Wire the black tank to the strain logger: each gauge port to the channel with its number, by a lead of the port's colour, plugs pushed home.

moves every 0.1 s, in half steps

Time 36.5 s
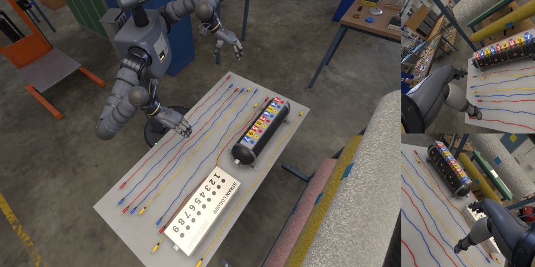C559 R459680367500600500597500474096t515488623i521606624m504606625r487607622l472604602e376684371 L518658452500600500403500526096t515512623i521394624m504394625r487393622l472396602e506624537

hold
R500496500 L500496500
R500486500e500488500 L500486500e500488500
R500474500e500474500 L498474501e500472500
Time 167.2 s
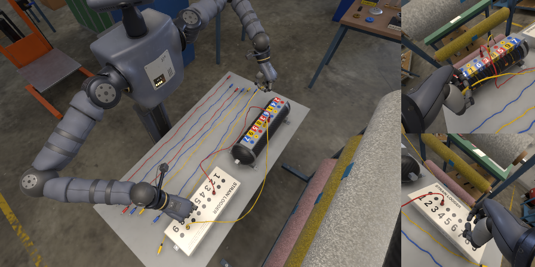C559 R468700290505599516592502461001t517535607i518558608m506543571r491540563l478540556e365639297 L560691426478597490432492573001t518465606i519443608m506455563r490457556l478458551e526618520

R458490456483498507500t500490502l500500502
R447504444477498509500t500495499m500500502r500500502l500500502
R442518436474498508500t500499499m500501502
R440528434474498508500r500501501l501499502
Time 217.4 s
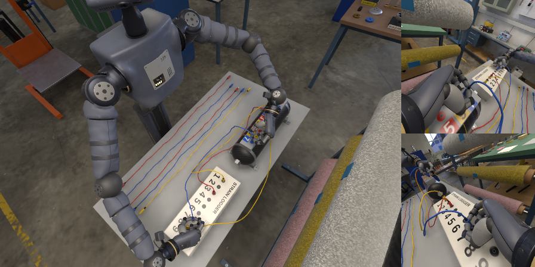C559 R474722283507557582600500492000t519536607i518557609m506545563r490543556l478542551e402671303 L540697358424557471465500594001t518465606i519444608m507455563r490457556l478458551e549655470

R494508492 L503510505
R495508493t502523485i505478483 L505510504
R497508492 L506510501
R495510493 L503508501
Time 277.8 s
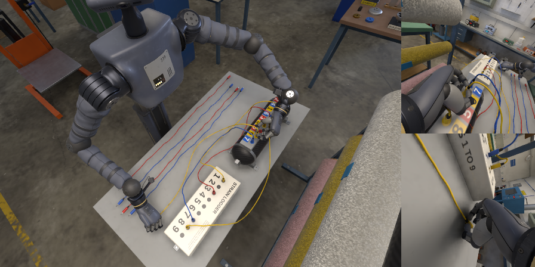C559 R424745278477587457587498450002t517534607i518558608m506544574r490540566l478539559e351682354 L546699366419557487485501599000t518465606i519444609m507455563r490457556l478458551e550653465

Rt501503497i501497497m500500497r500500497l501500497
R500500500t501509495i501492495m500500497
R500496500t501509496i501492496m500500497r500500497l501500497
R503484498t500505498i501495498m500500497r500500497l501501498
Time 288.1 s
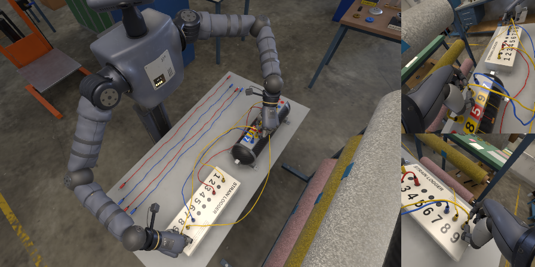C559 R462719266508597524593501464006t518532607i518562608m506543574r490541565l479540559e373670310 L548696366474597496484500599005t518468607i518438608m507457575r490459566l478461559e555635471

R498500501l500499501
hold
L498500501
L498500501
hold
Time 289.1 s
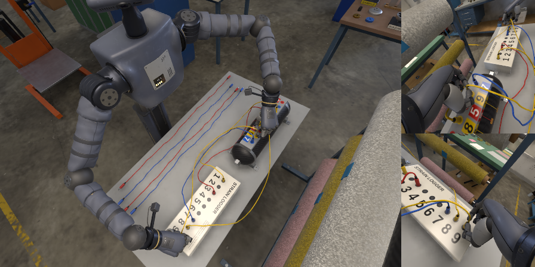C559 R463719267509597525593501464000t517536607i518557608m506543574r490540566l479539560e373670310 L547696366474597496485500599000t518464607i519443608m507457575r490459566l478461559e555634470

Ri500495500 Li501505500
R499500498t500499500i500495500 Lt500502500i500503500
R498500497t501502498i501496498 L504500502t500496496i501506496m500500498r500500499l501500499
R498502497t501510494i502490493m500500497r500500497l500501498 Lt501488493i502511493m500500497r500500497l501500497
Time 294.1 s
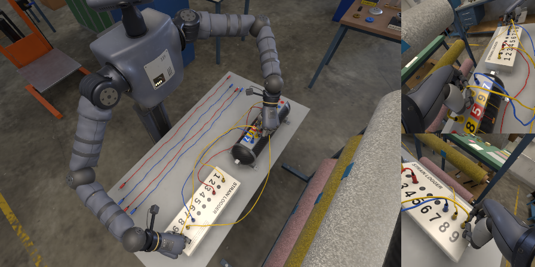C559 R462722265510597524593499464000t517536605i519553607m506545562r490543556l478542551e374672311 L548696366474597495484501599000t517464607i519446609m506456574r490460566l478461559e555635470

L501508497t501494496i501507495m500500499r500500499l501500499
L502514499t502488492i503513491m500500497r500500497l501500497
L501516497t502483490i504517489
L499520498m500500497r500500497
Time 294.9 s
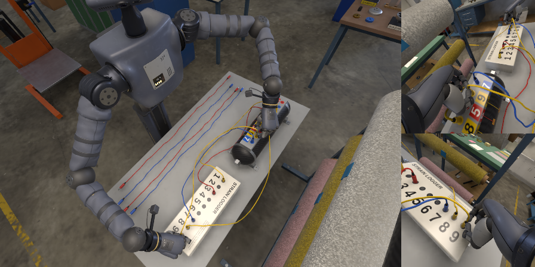C559 R462722265510597524593499464000t517536605i519553607m506545562r490543556l478542551e374672311 L548698366475597495484501599000t518464606i519447608m507456569r490460561l479460555e555636470

L498530501m500500497r500499497l500500498
L497528502
L498528501m500500497r500499498l500499498
L500528500
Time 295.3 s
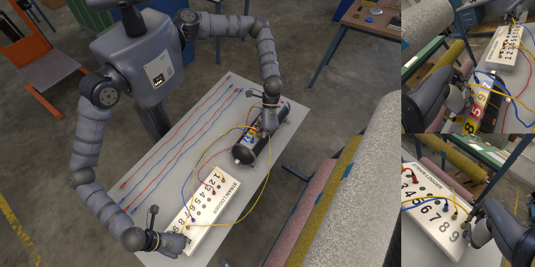C559 R462722265510597524593499464000t517536605i519553607m506545562r490543556l478542551e374672311 L548699366475597494484502599000t518464605i519447607m507456565r490459558l479460553e555637470

Lm500499498r500499498
hold
hold
R501516504t501509496i502492496 L502516499t501491496i502509495
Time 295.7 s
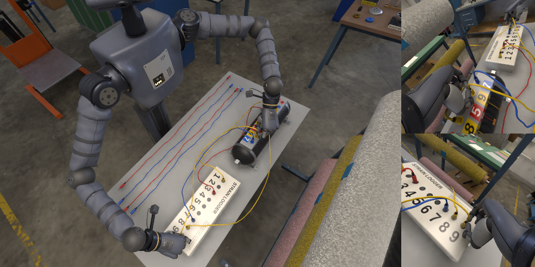C559 R462722265510597524593499464000t517536605i519553607m506545562r490543556l478542551e374672311 L548699366475597494484502599000t518464605i519447607m507455563r490458556l478459552e555637470

R501504502t500500499i500499500 L503508498t500500501i500501500m500501501r500500501
R503502501t500498500i499501500 L505504497t500502500i500499500
R501500502t499497500i497503500 Lt500503501i500497500
R500498500t500496500i499505500 L502500499t500504500i500495500
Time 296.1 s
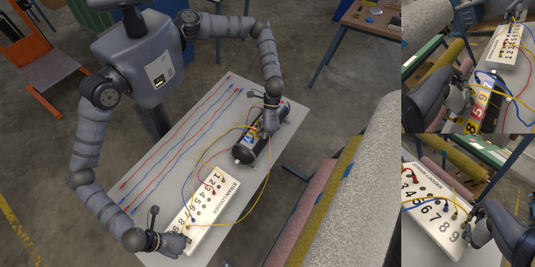C559 R462722265509597524593501464002t517533605i519555607m506545562r490543556l478542551e374671310 L549699365474597496485500599001t518466605i519445607m507456564r490458557l478459552e555637469

R498494497t499492500i498511500m500499503r500499502l500499501 L503496501t499508500i498489500m500500502r500500502l500501501
R497488492t499486501i498518500m500499506r500497503l501498505 L508488502t498515501i497482500m500500506l500501504
R495480489t498484508i497523507r500498506l500499504 L512478504t497518508i497477506m500500506r500501506l500501503
R490468490t498483515i497522514m500500506r500499504l501498504 L515466511t498518515i498480513m500500506r500501504l501502503e502476513
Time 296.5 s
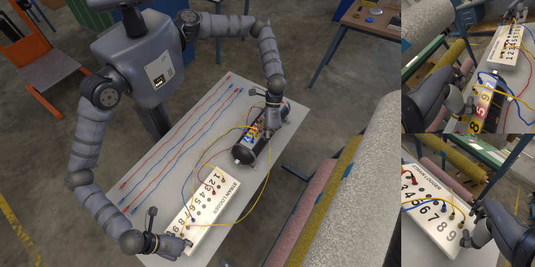C559 R461718263509597524593501464027t516518610i516577612m506544568r490540560l478540555e373670309 L551695366474597496484500599028t516483611i516424611m507456570r490459561l478460555e555635470

R485460493t499487512m500500506r500500503l500499504 L515456526t499513512m500500505r500500504l501502503
R472462502497502502500t498492506r500500502l501499504 L512456553i499493507r500500502
R462466512492506506500t498497502m500500503r500500502 L509462576r500500502
R454474522487506506500t499498501r500500502 L507472592502496496500r500500502l500500502
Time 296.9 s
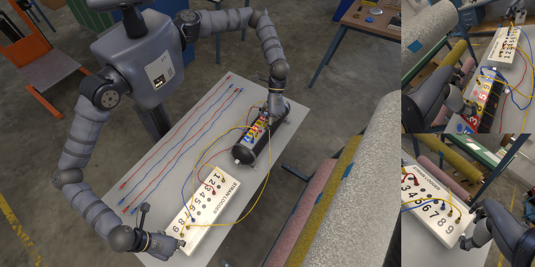C559 R455710264507598520592501461043t514508620i515587621m506544574r490540563l479539559e366665309 L554686379475597496484500599044t515493620i515413621m507456574r490459564l479462558e553630481

R452482526486506507500t501499500r500500502l500500501 L507486602506492491500r500500502
R450492527487506509500r500500502 L505498603507488488500
R451498524487508509500r500500502 L504508601507486488500l500499501
R451502524486508507500 L504516601507486488500
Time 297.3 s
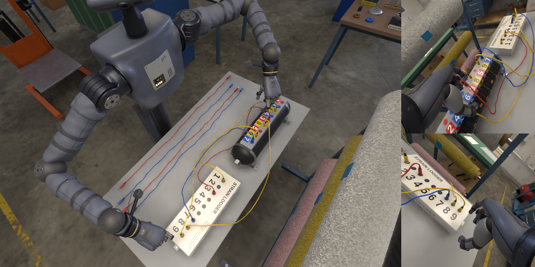C559 R443708269502600509590502456044t515507620i515587621m506544574r490540566l479539559e353657314 L555686402484599498474498597044t515493620i515413621m507456574r490459566l479461559e544626501

R450504527486506507500 L504520601508486487500
R449508528487506509500 L504526601510484486500
R449510528485508510500 L503530600508484487500
R450514527484508509500 L502534595508484487500
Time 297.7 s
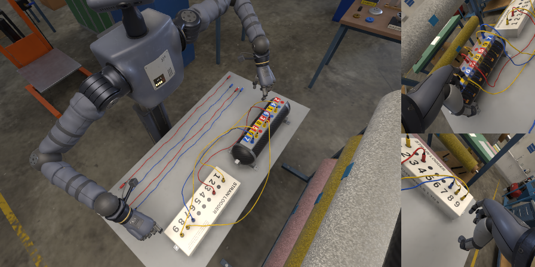C559 R432710275496600497587502451044t515507620i515587621m506544574r490540566l479539559e344658325 L557692424494600503462495593044t515493620i515413621m507456574r490459566l479461560e530621517

R450516527484508509500 L502538595509482484500
R452518526485508510500 L501542594510482483500e440480543
R452520526485508510500 L500546592510482483500
R452522526485508510500 L500550589509480482500
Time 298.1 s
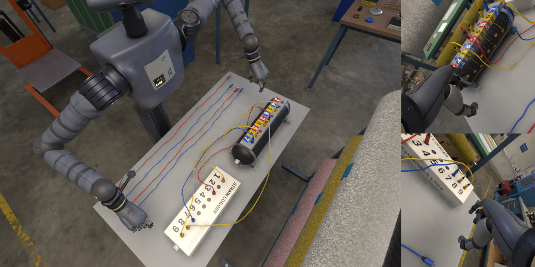C559 R421714280489598486584502445044t515507620i515587621m506544574r490540566l479539559e338661339 L557702445506599510449495586044t515493620i515413621m507456574r490459566l479461560e516616526

R451524524482508510500 L499556588510480483500
R451530524482508510500 L499560583511478480500
R454534524483508511500 L498564582513478479500e463526520
R456540525483508511500 L495570574514476478500
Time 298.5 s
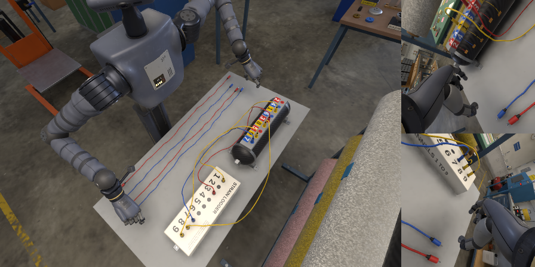C559 R410720285480595474580500440044t515507620i515587621m506544574r490540566l479539559e336664356 L557715464518596520435496576044t515493620i515413621m507456574r490459566l479461560e508617531

R459546521482508510500 L490578563513476477500
R467552515486508507500 L488578547511478480500e554518476
R478554510492504506500 L490570531510482483500e610498444
R491552504 L493560512507490488500e607504437
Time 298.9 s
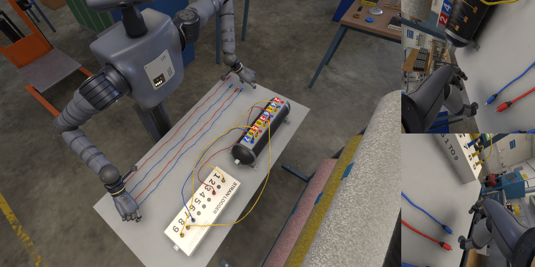C559 R403731288474591467578499437044t515507620i515587621m506544574r490540566l479539559e338670370 L555731474528591531424501565044t515493620i515413621m507456574r490459566l479461560e517622526

R497542499 L496546501e576514448
R497524499 L496524501
L496508501500498500500
L497500502
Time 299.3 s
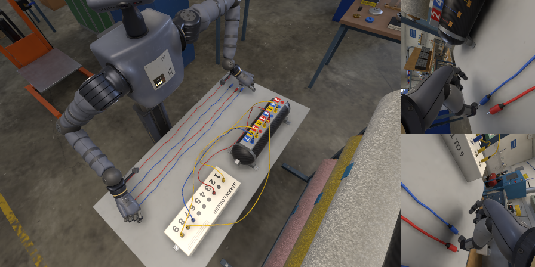C559 R403736288474591467578499437044t515507620i515587621m506544574r490540566l479539559e340672371 L555735474528591531423502564044t515493620i515413621m507456574r490459566l479461560e528624519

hold
hold
hold
L500498500
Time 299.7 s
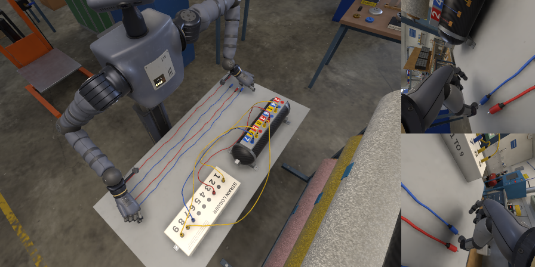C559 R403736288474591467578499437044t515507620i515587621m506544574r490540566l479539559e340672371 L555735474528591531423502564044t515493620i515413621m507456574r490459566l479461560e528624519

R499500498 L498496501
L498498501
hold
R500500500
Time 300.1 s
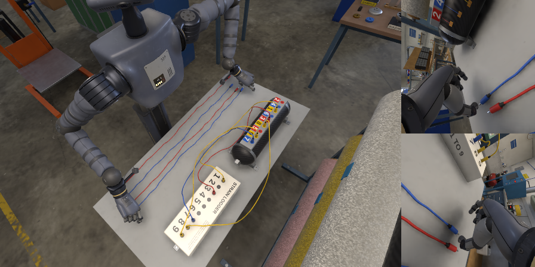C559 R403736288474591467578499437044t515507620i515587621m506544574r490540566l479539559e340672371 L554735474528591531423502564044t515493620i515413621m507456574r490459566l479461560e527624519

hold
R501504502499502498500 L497504499500498500500
R503512505497504499500 L491512497500494500500
R507516507498506501500 L485516496501490502500
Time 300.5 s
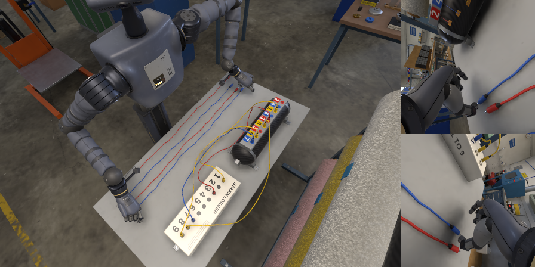C559 R403738288474591467576498435044t515507620i515587621m506544574r490540566l479539559e341673373 L553737473527591532421502561044t515493620i515413621m507456574r490459566l479461560e529625517

R510516508500506500500 L485518496501490502500
R508516504500506500500 L489518495502492499500
R502518503 L494516499e516516482
R501516502 L499514498e506514491
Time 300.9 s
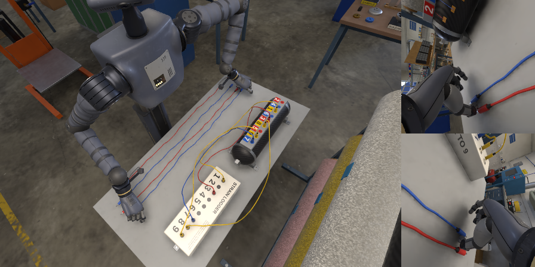C559 R405741289472590468574499433044t515507620i515587621m506544574r490540566l479539559e345677376 L551740473526590534418502557044t515493620i515413621m507456574r490459566l479461560e535629512

R500512500 L500512500
R502508496 L505510497
R507506493 L513504491
R511506488t501500501 L521502485
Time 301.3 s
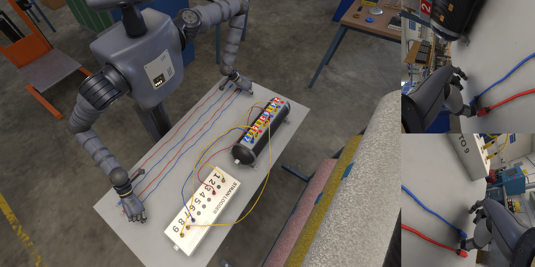C559 R406742289472590468574499433045t513506620i515587621m506544574r490540566l479539559e347678375 L552742472525590534418501557044t514494620i515413621m507456574r490459566l479461560e536630510

R514504485 L525502483e500504500
R511504488t503501501 L518502488t501499500
R505504494 L508500494
hold
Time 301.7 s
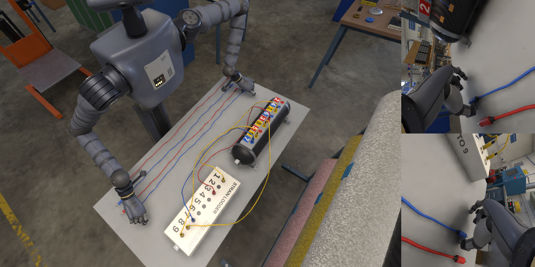C559 R407742287472590468574499433045t513505621i515587621m506544574r490540566l479539559e348680373 L555742470525590534418501557044t513494620i515413621m507456574r490459566l479461560e536630510

Rt503503500
Lt502499500
R498506504499492498500t503506494i501492488 L494502502t502495494i501508487
R491504516499476498500t504512486i502488487 L481500508498502501500t503487486i502511486
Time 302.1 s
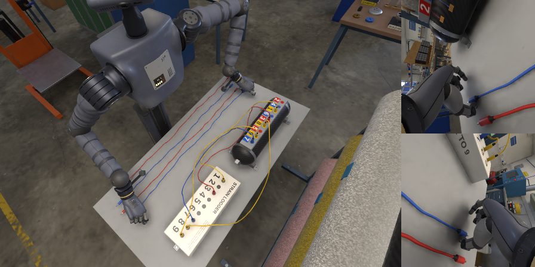C559 R407742288473590466577499437038t514510618i515581615m506544574r490540566l479539559e347679372 L554742470526591534418501558037t515490617i515419615m507456574r490459566l479461560e536631510

R488504518501474497500t503511487i501490489 L478500510498504501500i502510489
R490502510t501509491i501491496 L487500509t501491492i501509497e488502511
R492504503499498498500t501508497 L496504508t501492498i501511500
R493504500t502510499i501495500 L498508508t500496500i500501499
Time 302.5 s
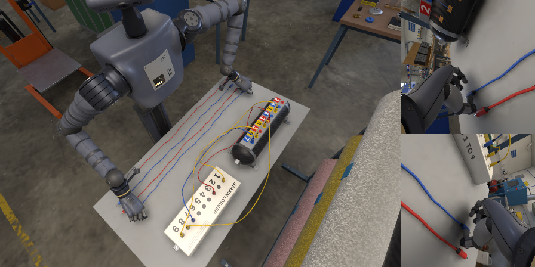C559 R405743289478590464583498444020t516522606i517570607m506544574r490540566l479539559e341673371 L552742472526591533419501559018t517477607i517432608m507456574r490459566l479461560e534631512

R493506500t501508500i500495500 L501508504t501495499i501504498m500500498r500500498l500500498
R494506502t500501500i500499500 L498506504t500498500i500503500m499500500r500501500l501500500
R494506502t500499499i501494498m500500499r500501498l500500499 L495502503t500500499i500503500
R494502502t500499500i500498500m500500501r500501500l501500500 L493500505t500496499i501508498m500500499r500500499l500500499e492504506
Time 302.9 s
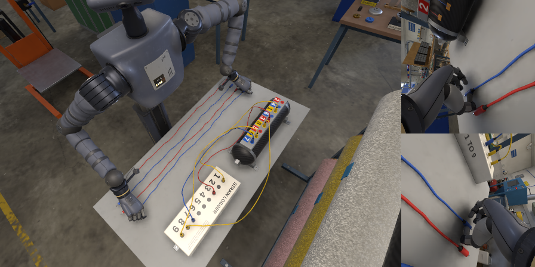C559 R404744290478590464583498444013t517526606i518565607m506544573r490540565l478539559e340672371 L551743473526591533419502559015t517475606i517434607m506457573r490460566l479461559e534631512

R495500503t500501500i500500501 L493500505t501498500i500501500m500500501r499500500l500500501
R497500502t500505499i500496499m500500499r500500499l500500499 L496502505t501495499i501505499m500500499r500500499l500500499
R497500502t500502500i500499500m499500500r500499500l500500501 L498500501t500499501i499498502m500500502r500500501l500500501
R495500503t501503499i501496499m500500499l500500499 L495500503t500498500i500502500m500500501
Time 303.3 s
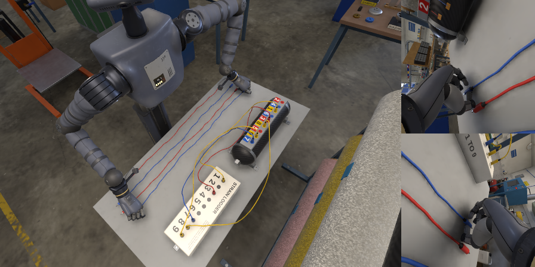C559 R403744290478590464583498444009t517529606i518563607m506544573r490540565l479539559e340671372 L550744474526591533419501559009t517471606i518437607m506457573r490460565l479461559e533631513

R495502503t500499501i499502501m500500501r500500501l500500501 L495502503t500501501i499497501
R497506502i500502501 L497504502
R497506502 L497506502i500498500
R497506502 L495508503
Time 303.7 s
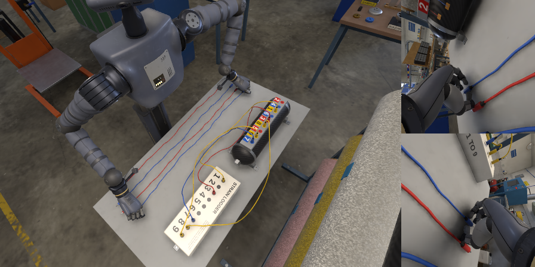C559 R402745291478590464583498444010t517529606i518565608m506544574r490540566l479539560e340671373 L550744474526591533419501559010t516470606i518435608m506457574r490460566l479461560e533632513

R496506505 L496510505
Lt502502501
hold
Lt504503501
hold
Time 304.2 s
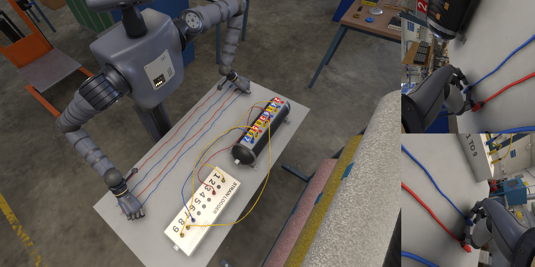C559 R402745291478590463583497444010t517529606i518566608m506544574r490540566l479539560e340671373 L549744474525591534419501559009t516470606i518435608m506457574r490460566l479461560e533632513

R499504503t500504500i500495500 L495506503t502497501i500505500
R503502501 L488502501
R504500499t501504500 L487502499
Ri501495500 L494500499t501498500i500500499
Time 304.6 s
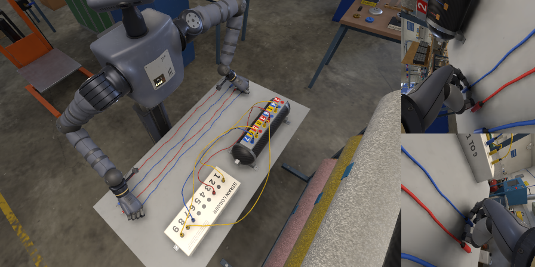C559 R402745291478590464583498444005t517533606i518561607m506544574r490540566l479539560e340671373 L548744474525591533419501559004t517467607i518439608m506457574r490460566l479461560e533632512

Li500499500
Rt500502500i501495500 Lt500498500
Rt500502500i500498500 Lt500498500
Rt500499500 Lt500497500
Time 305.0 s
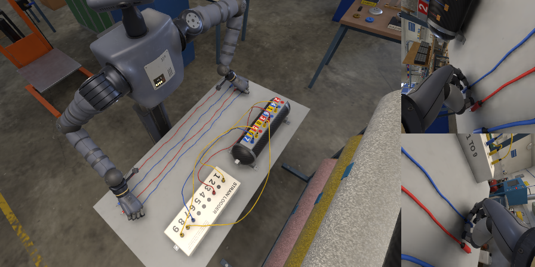C559 R403745291478590464583498444002t518534606i519558608m506544574r490540566l479539560e340671373 L548744474526591533419501559003t517465607i518438608m506457574r490460566l479461560e533632512

Rt500501498i500498498m500500498r500500498l500500498
Ri500497498m500500497r500500497l501500497
Rt501504499i501496499m500500497 Lt500499500
Rt500502500i500498500m500500497r500500497l501501497 Lt500499500
